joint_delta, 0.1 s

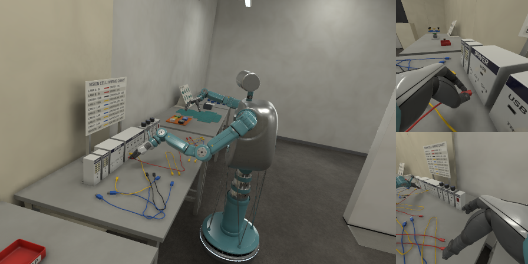R joints 72 68 -53 66 126 -78 -14, 517 -401 232, -23 63 -74, 94 35 0, 96, tips 15 -12 123, 21 106 124, 4 106 125. L joints 46 19 -21 72 -20 -78 120, 676 390 69, 67 4 -74, 5 -100 0, 0, tips 15 -37 123, 16 -57 124, 7 -45 63. Torso joints 298. Base. Camera 100 1561 694, 16 -94 -31, -97 -22 14

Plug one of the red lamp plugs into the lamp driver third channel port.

R500500500500501500500500t500500500i500500500m500500500 L542474495388475543538500t504470485i506530483m500500501 B500500500
